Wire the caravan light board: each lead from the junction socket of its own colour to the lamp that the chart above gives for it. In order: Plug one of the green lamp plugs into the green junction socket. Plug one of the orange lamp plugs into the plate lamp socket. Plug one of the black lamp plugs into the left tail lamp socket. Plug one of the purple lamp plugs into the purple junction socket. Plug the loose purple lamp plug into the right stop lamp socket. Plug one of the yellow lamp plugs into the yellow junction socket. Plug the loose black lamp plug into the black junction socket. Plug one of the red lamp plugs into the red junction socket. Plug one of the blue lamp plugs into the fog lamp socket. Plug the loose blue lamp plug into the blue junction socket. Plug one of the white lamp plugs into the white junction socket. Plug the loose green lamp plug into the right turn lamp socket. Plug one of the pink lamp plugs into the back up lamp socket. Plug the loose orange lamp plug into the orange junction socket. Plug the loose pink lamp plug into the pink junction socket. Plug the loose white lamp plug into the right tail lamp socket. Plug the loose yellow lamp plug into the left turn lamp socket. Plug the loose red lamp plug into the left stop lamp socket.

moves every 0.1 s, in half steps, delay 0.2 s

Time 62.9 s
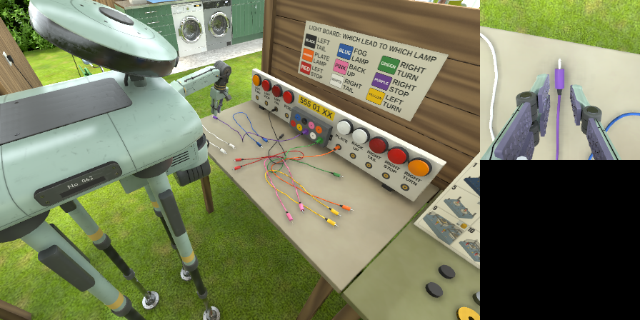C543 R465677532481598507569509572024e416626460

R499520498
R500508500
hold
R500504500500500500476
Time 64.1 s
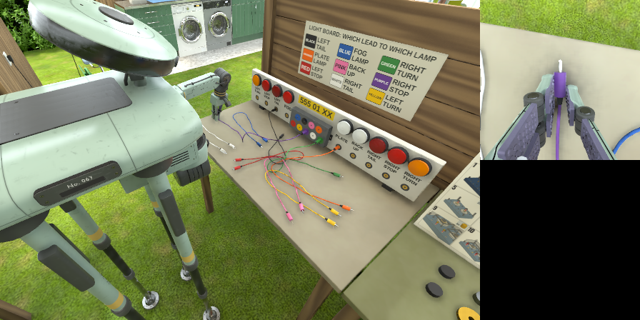C543 R464686531480598507569509572013e415629460

R502474499
R509446494500502500500
R518428483500506500500e505460497
R538426465501510502500e504456493
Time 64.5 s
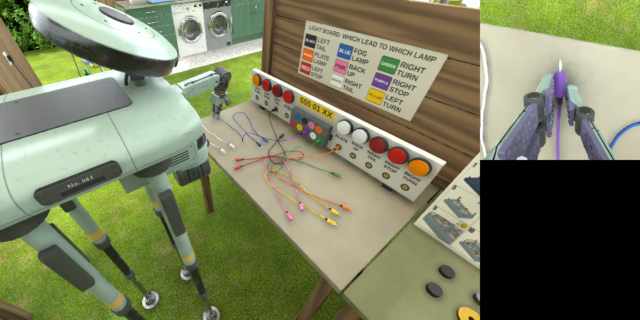C543 R464682531481598507569509572013e415628460

R557434448501514502500e507460494
R575454437500518500500e511458495
R583474429500520500500e515456496
R584490426500522500500e516472500
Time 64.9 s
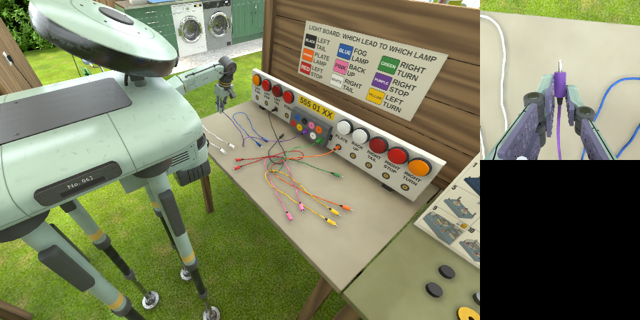C543 R472669524481598509574508567013e416620459

R588498424499524498500e520486505
R588500424499524498500e527492509
R586500424501524498500e532494512
R586500424502526499500e539496515
